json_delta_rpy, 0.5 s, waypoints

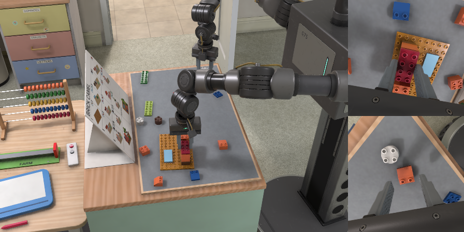R 322 -489 863, 0 0 -100, -74 67 0, 48. L 593 -32 891, 0 0 -100, 95 -30 0, 31. Base. Camera 1001 1051 2035, -24 -72 -65, -94 34 -2

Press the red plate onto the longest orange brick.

{"right": {"position": {"x": 1.0, "y": 0.0, "z": -0.4}, "rotation": {"roll": 0.0, "pitch": 0.1, "yaw": 0.0}}, "left": {"position": {"x": 0.7, "y": 0.6, "z": -12.7}, "rotation": {"roll": 0.1, "pitch": 0.1, "yaw": 0.0}, "grip": 0.00}}
